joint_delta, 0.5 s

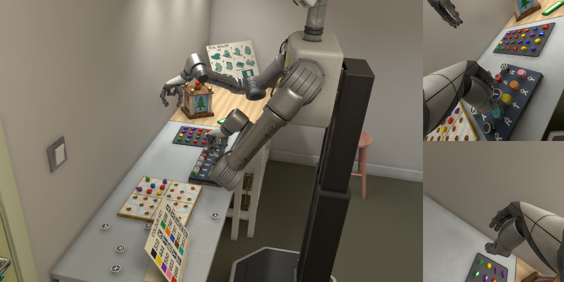R joints 24 37 -24 114 23 -86 40, 639 -281 252, 0 0 -100, 100 0 0, 39, tips 14 23 134, 25 78 135, 7 78 136, -11 44 71. L joints 32 13 -86 111 -3 -83 69, 386 -129 107, 0 0 -100, -86 51 0, 23, tips 15 -30 134, 26 -69 136, 7 -68 135, -11 -46 60. Torso joints 877. Base. Camera 159 1407 990, 14 -87 -47, -98 -19 4

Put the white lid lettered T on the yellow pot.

R500500500500500500500501t500500500i500500500m500501500r500500500 L480493487439476555509486t500484496i499509497m499507497r500501500 B500500500
